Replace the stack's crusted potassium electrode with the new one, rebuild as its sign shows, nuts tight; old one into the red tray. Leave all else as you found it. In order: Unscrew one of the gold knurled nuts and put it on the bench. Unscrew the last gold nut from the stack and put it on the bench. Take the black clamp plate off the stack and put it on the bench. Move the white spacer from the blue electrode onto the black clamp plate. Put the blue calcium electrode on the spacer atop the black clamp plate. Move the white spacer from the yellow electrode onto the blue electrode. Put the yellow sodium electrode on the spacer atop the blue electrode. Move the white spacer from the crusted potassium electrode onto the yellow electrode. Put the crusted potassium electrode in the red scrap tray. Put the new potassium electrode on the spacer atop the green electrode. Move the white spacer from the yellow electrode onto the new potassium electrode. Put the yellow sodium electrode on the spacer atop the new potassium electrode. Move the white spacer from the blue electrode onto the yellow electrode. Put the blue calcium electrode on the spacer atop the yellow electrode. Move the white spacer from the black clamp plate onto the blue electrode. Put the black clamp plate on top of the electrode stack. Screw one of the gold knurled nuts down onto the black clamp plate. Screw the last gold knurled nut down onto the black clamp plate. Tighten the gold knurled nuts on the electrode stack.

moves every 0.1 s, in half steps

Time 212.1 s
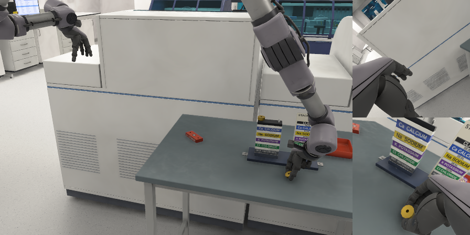C523 R599657488478598501521503598021t515527625i522566626m505561625r488541558l472540553e567541453 L397572588500600500472500404096t515512623i526395624m505394625r484394622l460398603e351529492

Rt500499500i500501500m500502500
R502500499t500499500i500501500
R503496498t500496500i500503500m500504500
R502488499499500496500t500493499i501507499m500510500r500499503l500499502
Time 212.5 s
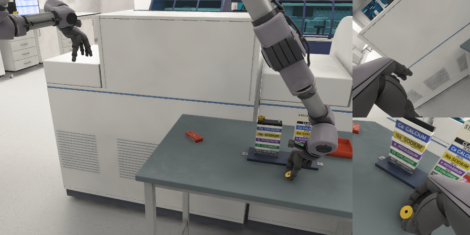C523 R600657488478598501521503598027t515524625i522568626m505564625r488541558l472540553e567541452 L397572588500600500472500404096t515512623i526395624m505394625r484394622l460398603e351529492

R498482497497500482500t500491499i501509499m500512500r500499505l500499504
R495478496498500472500t500490500i501510500m500512501r500499506l500499504
R494480499499500471500t500490500i501510500m500511500l500499504
R497484502500500476500t500490500i501509500m500511500r500500503
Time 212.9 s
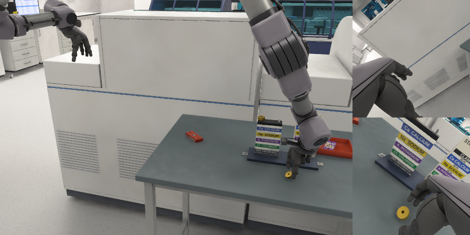C523 R600653487496600499521502598053t515512624i524581626m505580625r489540564l473538558e561541433 L397572588500600500472500404096t515512623i526395624m505394625r484394622l460398603e351529492

R498492504502500486500t500494500m500507500
Rl500500501
hold
hold
